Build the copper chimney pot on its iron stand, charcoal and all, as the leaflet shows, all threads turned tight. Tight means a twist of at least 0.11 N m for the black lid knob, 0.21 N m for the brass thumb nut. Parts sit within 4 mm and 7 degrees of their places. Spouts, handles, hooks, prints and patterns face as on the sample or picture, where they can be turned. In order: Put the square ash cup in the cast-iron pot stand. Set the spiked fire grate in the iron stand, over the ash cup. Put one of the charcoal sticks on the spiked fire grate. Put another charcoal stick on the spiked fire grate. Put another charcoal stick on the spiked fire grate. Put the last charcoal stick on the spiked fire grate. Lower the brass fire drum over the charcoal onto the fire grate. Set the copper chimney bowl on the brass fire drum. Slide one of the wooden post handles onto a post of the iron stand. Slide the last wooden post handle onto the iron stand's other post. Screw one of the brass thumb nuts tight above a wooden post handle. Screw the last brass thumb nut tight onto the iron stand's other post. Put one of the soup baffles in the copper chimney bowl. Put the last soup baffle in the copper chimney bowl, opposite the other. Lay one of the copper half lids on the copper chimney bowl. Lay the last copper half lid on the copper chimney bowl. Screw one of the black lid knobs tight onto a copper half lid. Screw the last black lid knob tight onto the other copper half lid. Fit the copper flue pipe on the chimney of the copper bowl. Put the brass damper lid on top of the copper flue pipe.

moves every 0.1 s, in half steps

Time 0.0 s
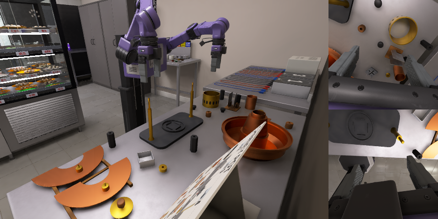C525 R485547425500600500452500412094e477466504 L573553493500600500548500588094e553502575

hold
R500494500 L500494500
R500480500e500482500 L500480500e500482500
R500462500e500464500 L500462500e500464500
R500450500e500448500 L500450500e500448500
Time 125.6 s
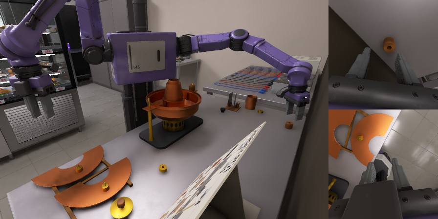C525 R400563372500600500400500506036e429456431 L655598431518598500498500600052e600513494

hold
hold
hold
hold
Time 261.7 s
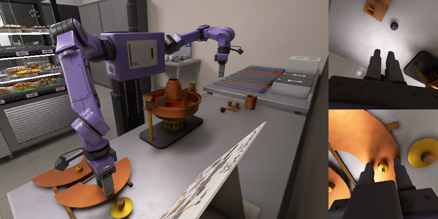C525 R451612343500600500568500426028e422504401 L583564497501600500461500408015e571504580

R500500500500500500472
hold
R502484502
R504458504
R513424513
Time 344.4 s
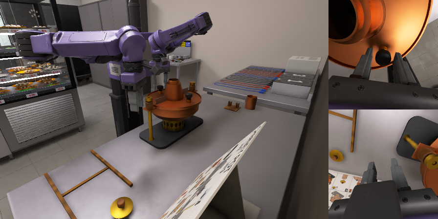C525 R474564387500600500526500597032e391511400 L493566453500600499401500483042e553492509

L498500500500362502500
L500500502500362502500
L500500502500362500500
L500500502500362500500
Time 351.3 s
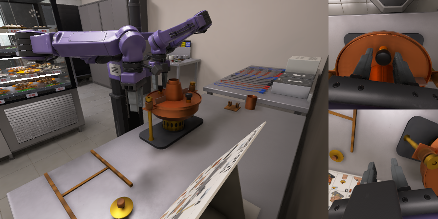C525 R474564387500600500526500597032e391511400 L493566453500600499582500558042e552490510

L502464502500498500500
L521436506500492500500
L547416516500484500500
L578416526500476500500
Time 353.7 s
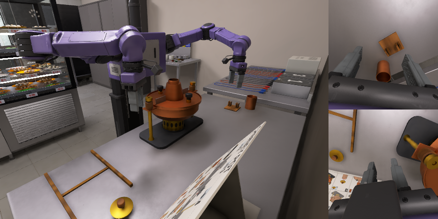C525 R474564387500600500526500597032e391511400 L604575487499600500487500599082e575502565

L632544543500462498500
L632544543500462498500
L632546541500464498500
L617542536500468498500
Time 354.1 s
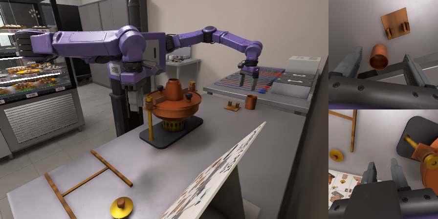C525 R474564387500600500526500597032e391511400 L625582494499600500466500594082e577507561

L597534530500474498500
L568522520500482498500
hold
L514504503500496498500
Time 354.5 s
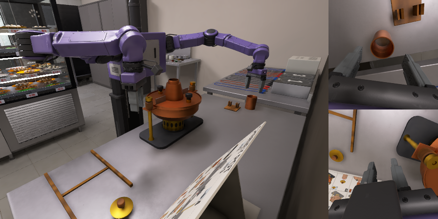C525 R474564387500600500526500597032e391511400 L636586498499600500457500590082e578511555

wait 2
L500500500
hold
L500510500
L500528500
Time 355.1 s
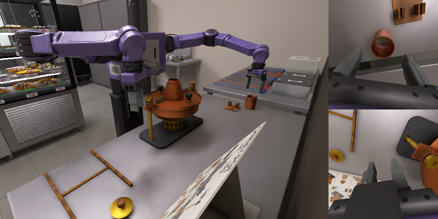C525 R474564387500600500526500597032e391511400 L636586498500600500457500590082e578512555

L500546498
L500556498
L500558498
L500556500
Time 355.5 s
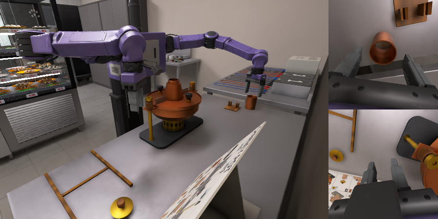C525 R474564387500600500526500597032e391511400 L636594497500600500457500590082e578515553

L500548500
L500536500
L500522500
hold
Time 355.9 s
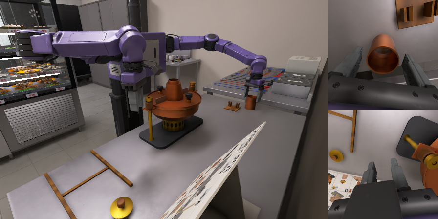C525 R474564387500600500526500597032e391511400 L636601497500600500457500590082e578519552

hold
hold
L500500500502500500460
L500500500502500500460
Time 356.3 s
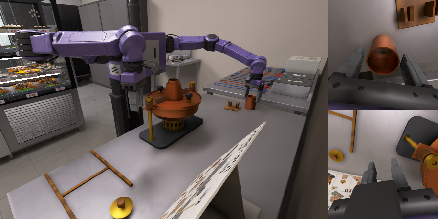C525 R474564387500600500526500597032e391511400 L636601497500600500457500590061e578519552

L500500500500500500460
L500500500500500500490
L498496500500500500490
L494474499500500500490
L485446493
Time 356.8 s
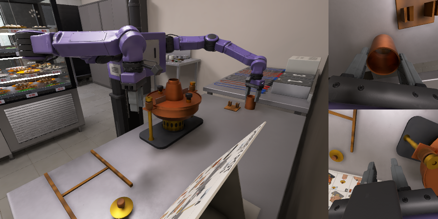C525 R474564387500600500526500597032e391511400 L636601497500600500457500590059e578519552

L462420481
L433408469
L410412457
L396420450
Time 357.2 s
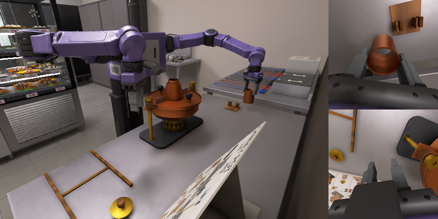C525 R474564387500600500526500597032e391511400 L628588493501600500457500590059e577510557

L387430447
L385434445
L383436445
L383436443
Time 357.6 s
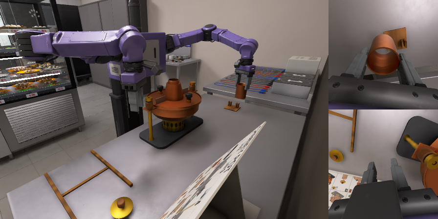C525 R474564387500600500526500597032e391511400 L610577485501600500457500590059e576503560

L381436444
L381436444
L383436443
L383436445
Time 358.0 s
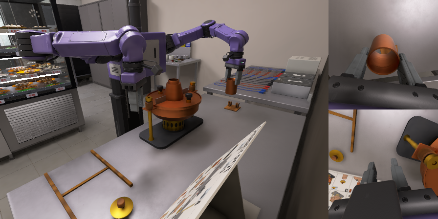C525 R474564387500600500526500597032e391511400 L591567476500600500457500590059e574497557

L383436445
L383436445
L383436445
L385436443
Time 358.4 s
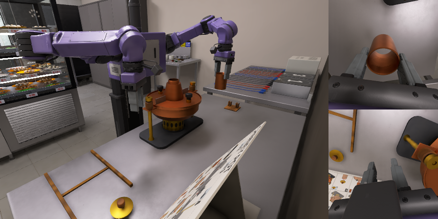C525 R474564387500600500526500597032e391511400 L572556467500600500456500590059e572491550

L385436445
L385438445
L383438445
L383438445
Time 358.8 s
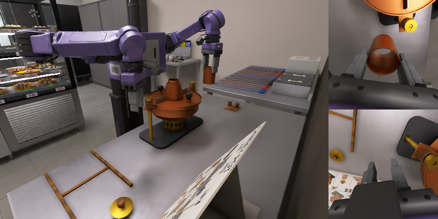C525 R474564387500600500526500597032e391511400 L553546458500600500457500590059e567485540

L383436445
L385436443
L383438445
L383442443
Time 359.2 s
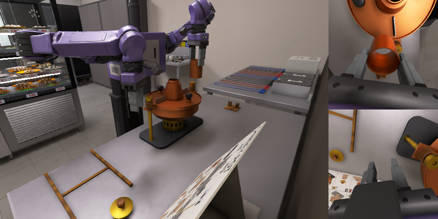C525 R474564387500600500526500597032e391511400 L534536449500600500457500590059e559480529

L381448444
L383456445
L400468452
L421476464
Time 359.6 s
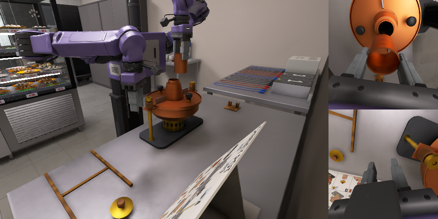C525 R474564387500600500526500597032e391511400 L515528440500600500457500590059e548476517

L454486478
L477492490
hold
hold
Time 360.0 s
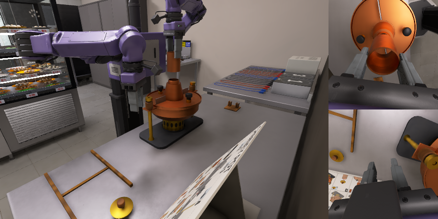C525 R474564387500600500526500597032e391511400 L509527437500600500457500590059e544476514

hold
hold
L502518502
L502538502
L502550502
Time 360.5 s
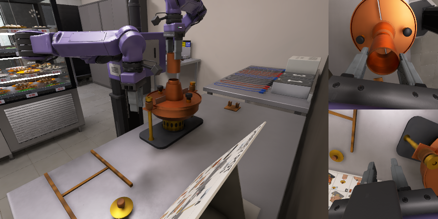C525 R474564387500600500526500597032e391511400 L509529437500600500457500590059e545477514

L500550502
L500540500
L500530500
L500524502
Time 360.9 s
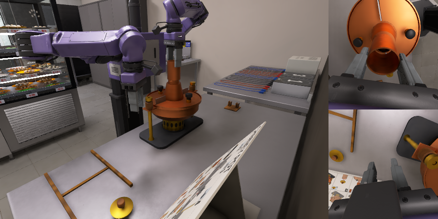C525 R474564387500600500526500597032e391511400 L509536437500600500457500590059e547480513

L500520502
L500520502
L500518500
hold
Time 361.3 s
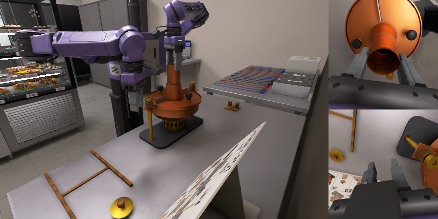C525 R474564387500600500526500597032e391511400 L509540438500600500457500590059e548481512

L500506500
hold
hold
L500502500500500500513
hold
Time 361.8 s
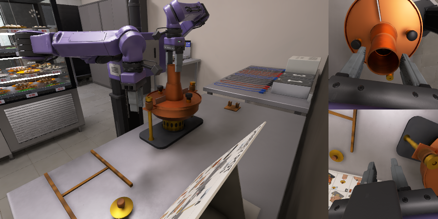C525 R474564387500600500526500597032e391511400 L509541437500600500457500590072e548482512

hold
hold
R497506490500504500514 L500486502
R496516472500510500500 L500460502
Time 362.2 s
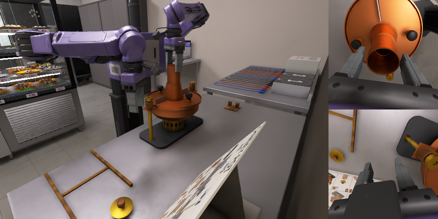C525 R474564386500600500527500596046e391511400 L509540438500600500457500590072e548482512

R491532445500520500500 L515440513500492500500
R489548417500528500500 L539436535500478500500
R487560395500536500500 L563454555500464500500
R486568385500540500500 L582486571500456500500
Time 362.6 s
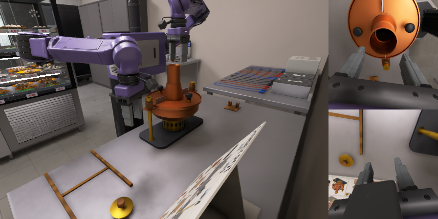C525 R472572373500600500542500591046e392512399 L516531443500600500446500584072e550478518

R486570381500542500500 L591518581502452500500
R486570379498542500500 L593540583502450500500
R486570377498542500500 L593554585502448500500
R486570377498542500500 L593558583500448500500
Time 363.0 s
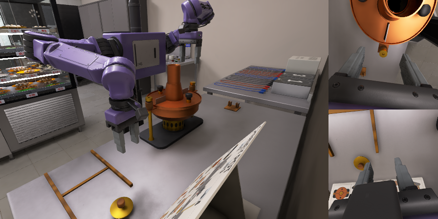C525 R470583353500600501562499579046e399511397 L531537456500600500425500566072e560479532

R486570379498542500500 L593562585500448500500
R486568381498542498500 L593560585500450500500
R487562393498536498500 L593560585502450500500
R489550411498530498500 L593560583502450500500
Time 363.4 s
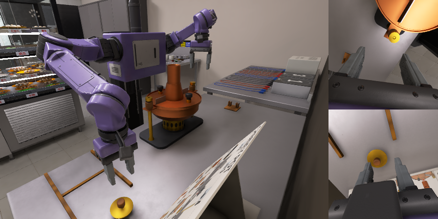C525 R467594335500600501578499563046e411514393 L546547469500600499409500542072e568485548

R493534438498520500500 L591560583502448500500
R497518466496512500500 L593558583502448500500
L593558585502450500500
L593558585500450500500
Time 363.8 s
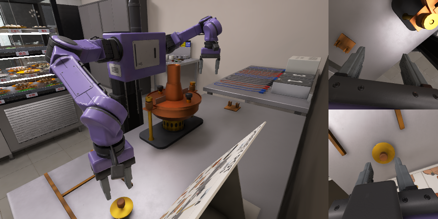C525 R466598329500600500582500557046e418516392 L562556482499600500401499514072e572492564

L583552575500454498500
L567544563500462498500
L548530542502474498500
hold
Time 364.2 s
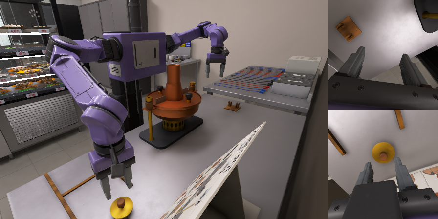C525 R467597329500600500582500557046e418516392 L572563492500600500400500493072e572498575

L511506509
hold
hold
R500500500 L500500500
R500502500
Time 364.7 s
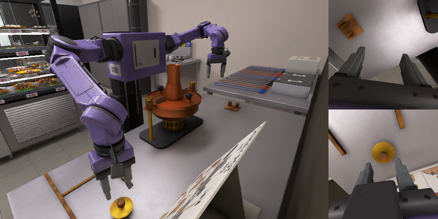C525 R466598329500600500582500557046e418516392 L573564493500600500400500492072e572499576

R502518498
R502536498502500500500
R502550498e516530499
R502554500
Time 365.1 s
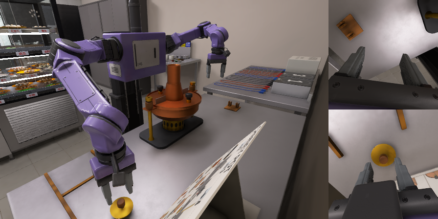C525 R467603328500600500582500557046e420519392 L573564493500600500400500492072e572499576

R502552500
R500548500
R500538500
R500526500
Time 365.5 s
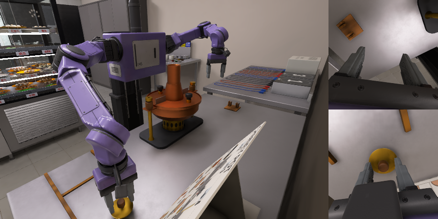C525 R467611329500600501582500557046e422523392 L573564493500600500400500492072e572499576

R500514500
hold
hold
hold
R500500500500500500460
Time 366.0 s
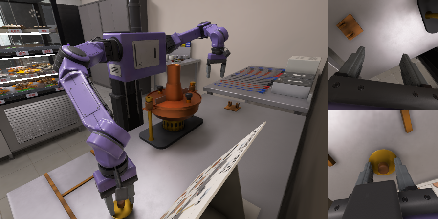C525 R467612328500600500582500557046e423524392 L573564493500600500400500492072e572499576

R500500500500500500460
R500500500500500500460
R500500500500500500490
R500486504500500500490
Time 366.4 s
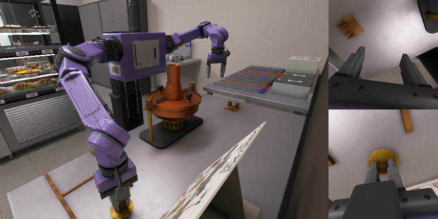C525 R467612328500600500582500557021e423524392 L573564493500600500400500492072e572499576

R503458510500500500490
R510430527
R518408553
R529400578
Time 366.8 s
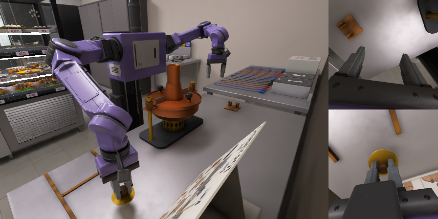C525 R469601333500600500582500557021e418518392 L573564493500600500400500492072e572499576

R534400594
R538404601e441460515
R541406605
R541406607
